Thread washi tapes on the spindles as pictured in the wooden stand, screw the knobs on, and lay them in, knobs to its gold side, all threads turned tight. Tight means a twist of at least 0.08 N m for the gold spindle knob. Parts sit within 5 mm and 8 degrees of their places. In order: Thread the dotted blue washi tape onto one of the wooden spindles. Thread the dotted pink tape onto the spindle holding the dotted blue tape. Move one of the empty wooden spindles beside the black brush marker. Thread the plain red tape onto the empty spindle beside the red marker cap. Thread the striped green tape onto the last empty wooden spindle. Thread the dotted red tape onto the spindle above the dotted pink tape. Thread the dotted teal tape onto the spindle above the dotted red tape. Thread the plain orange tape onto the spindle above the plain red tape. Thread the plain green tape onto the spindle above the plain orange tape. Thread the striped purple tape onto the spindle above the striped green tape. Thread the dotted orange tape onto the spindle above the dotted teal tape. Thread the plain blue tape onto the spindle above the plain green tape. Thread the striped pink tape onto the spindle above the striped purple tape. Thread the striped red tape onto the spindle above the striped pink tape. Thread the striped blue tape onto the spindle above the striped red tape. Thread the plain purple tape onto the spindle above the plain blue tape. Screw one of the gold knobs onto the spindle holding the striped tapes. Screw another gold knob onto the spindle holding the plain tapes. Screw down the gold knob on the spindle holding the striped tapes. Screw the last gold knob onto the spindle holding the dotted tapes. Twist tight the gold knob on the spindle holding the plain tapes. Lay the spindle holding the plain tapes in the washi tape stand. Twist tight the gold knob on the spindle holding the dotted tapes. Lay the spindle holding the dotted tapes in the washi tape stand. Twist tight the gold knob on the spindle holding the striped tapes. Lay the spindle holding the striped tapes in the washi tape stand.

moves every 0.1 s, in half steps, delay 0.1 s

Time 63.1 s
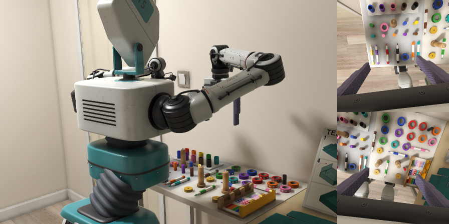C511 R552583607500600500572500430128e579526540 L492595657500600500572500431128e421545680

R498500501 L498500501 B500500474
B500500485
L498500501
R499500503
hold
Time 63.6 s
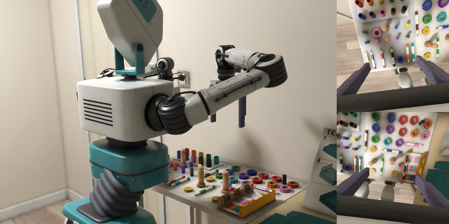C511 R556583601500600500567500426128e577526530 L499595655500600500567500426128e432545683

R500500500
hold
hold
R515514498500506500460 L518512499502500499460
R533532497500512500460 L537526497502498499460
R554552497500520500460 L561540494503496498460
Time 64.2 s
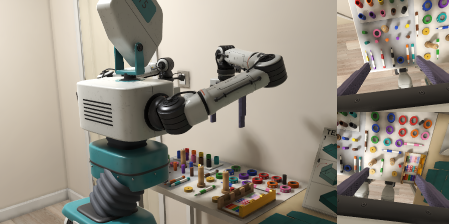C511 R558585601500600500564500424128e578528529 L502596654501600501567500426128e435546683

R567566496500526500500 L579550493504496495500
R573574495500528500460 L588556493503496494460
R577574493500530500460 L590558492505494493460
R578574494502530499500 L590558492506494494474
R576574495502528499500e508532493 L590558492506496494500
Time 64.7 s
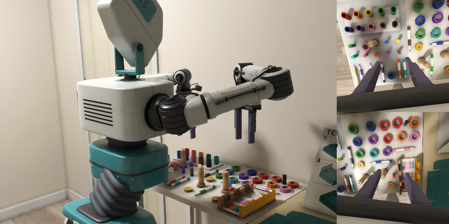C511 R577604599499600500543500410052e582538524 L524611653504600504571500429052e455552678

R575574494499528498500e505528497 L591558493505496493500
R575572494501530497500e505530504 L591558493505494493500
R576574495502530499500 L591558493506494494500
R575574494502528499500 L590556492506496494500
R571574496499528498500 L587558494505496493500
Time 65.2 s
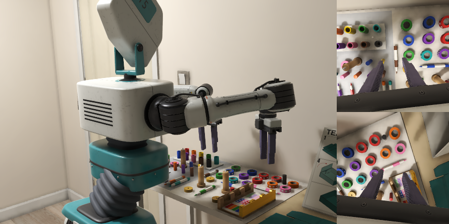C511 R599625598499600500515500401052e583548526 L549627650507599509574501433052e475560666

R567572496499528498500 L580558495505496493500
R549560497502522499500 L561552497506496494500
R531544498502514499500 L540538497504498495500
R513522502501508497500 L520520498
hold
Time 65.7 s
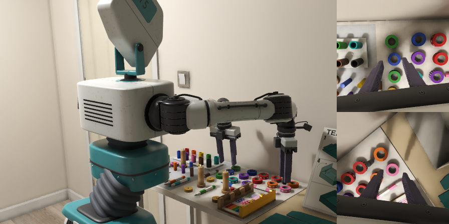C511 R612641597499600500495500400052e583556531 L566641649510599513576501435052e485565655

hold
hold
L500518504
L500534504501498497500
L501538502
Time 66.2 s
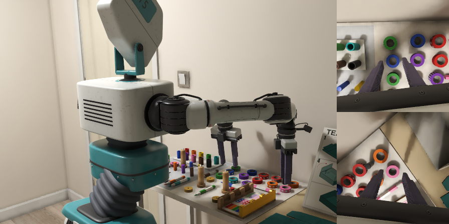C511 R612641597500600500494500400052e583556530 L566642649511598513576500435052e485566655

L501534502
L500526500
L500516500
L500508500
hold
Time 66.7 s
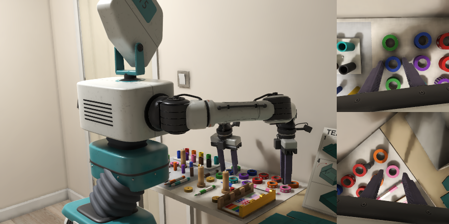C511 R612641597500600500494500400052e583556530 L566651650512598514576500436052e485570654

hold
L500500500500500500486
hold
hold
hold
L499496498
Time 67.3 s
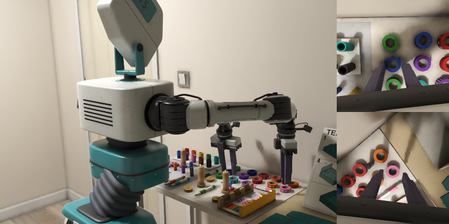C511 R612641597500600500494500400052e583556530 L566651650512598514576500436041e485570654

L499480498
L495460496
L476444479
L456436461
L444436447
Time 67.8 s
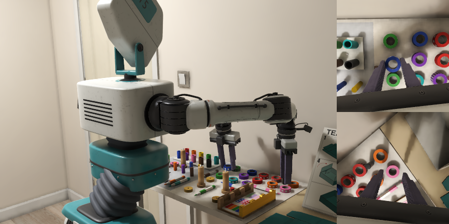C511 R612641597500600500494500400052e583556530 L564643647512598514576499436041e483566657

L436442442
L434448439
L434448439
L432450438
L433454437
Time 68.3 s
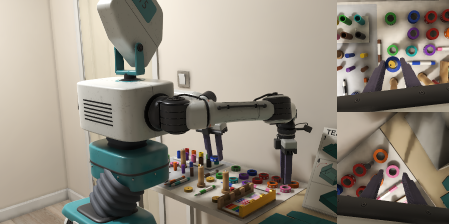C511 R612641597500600500494500400052e583556530 L545625630513598514576499435041e475557666

L435468440499500503500
L441486446
L468512468
L491532489
L499528498
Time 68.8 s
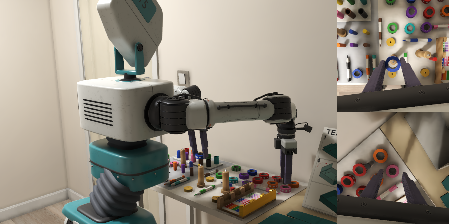C511 R612641597500600500494500400052e583556530 L531621618512598514576500435041e475555666

hold
hold
hold
L502512499
L503528501
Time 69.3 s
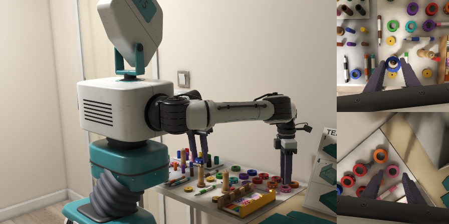C511 R612641597500600500494500400052e583556530 L531625617512598513576500435041e475558666

L503542501
R500504500 L500552500498500501500
R500518500 L500556500
R500534500501498502500 L500556500
R500540500 L500556500
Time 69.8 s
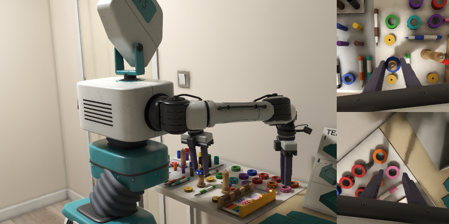C511 R612645597500600500495500400052e583558531 L532639617511599513576500435041e475565665

R498536501 L500552500
R500524500 L500536500
R500516500 L500520500
R500508500
hold
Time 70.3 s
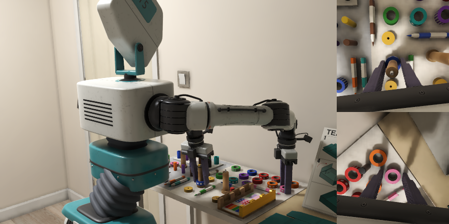C511 R612651597500600500495500400052e582561532 L532648618511599513576500435041e475570664

hold
R500500500500500500486 L500500500500500500511
hold
hold
hold
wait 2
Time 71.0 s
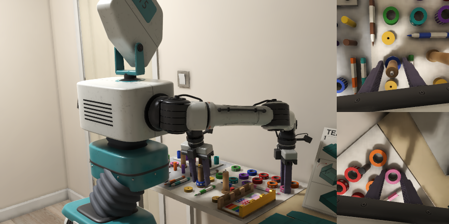C511 R612651597500600500495500400040e582561532 L532648618511599513576500435052e475570664

R500488500 L500490500
R500468500 L500470500
R488446503500498500500 L500444500
R468428509500494500500 L500420500
R447426512500492500500e503454489 L499408505e501474502
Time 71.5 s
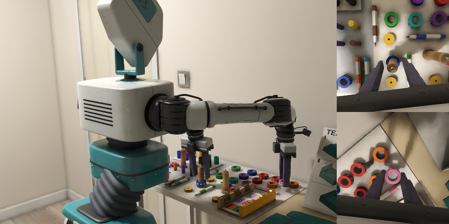C511 R609640598500600501497501400040e583555529 L532636617512599513576499435052e475563665

R425438518498492501500 L494408517499498503500e491458512
R411456522498492501500 L487426542496496505500e475452524
R403468524498492501500 L481450571494496506500e449470539
R402474527500492500500 L476474590494494506500
R399476526501492502500 L475488596494494506500
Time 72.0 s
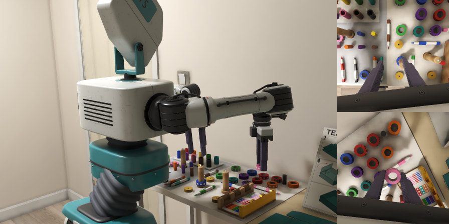C511 R584628604500600500505500400040e583547530 L528619632508599509579500438052e464555673

R401476525499490503500 L475496596496494505500
R401478525499490503500 L473500597496494505500
R399478526501492502500 L474502598494494506500
R401476525500492500500e484476544 L475502596493494504500
R401478525498492501500 L475506596495494503500
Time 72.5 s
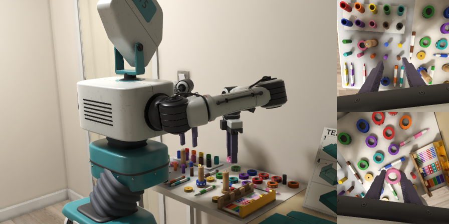C511 R557622611500600500514500401040e579542540 L520618659503600503582500443052e447556681

R401480525499492503500 L475512593496496505500
R403488524501492502500 L481520576498496504500
R409500523500492500500 L487528549499496503500
R433518516500494500500 L493524525498498501500
R470536508 L498512508
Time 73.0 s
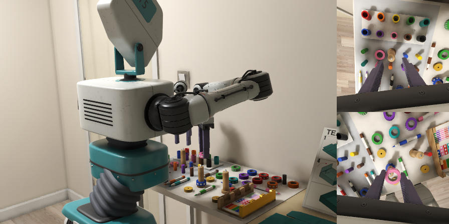C511 R533619617500600500521500402040e574540553 L515624676500600500584500445052e441558682

R496534500
R502516499
hold
hold
hold
R501514502
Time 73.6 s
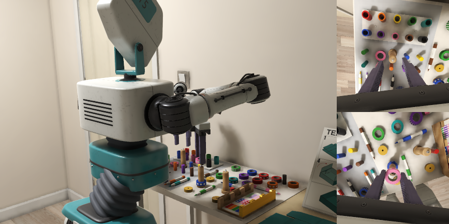C511 R531625617500600500521500402040e572543556 L515624677500600500584500445052e440558682

R499528503 L500502500
R498538501 L501516502501500502500
R500542500 L501532502
R500544500 L500538500
R500544500 L500538500
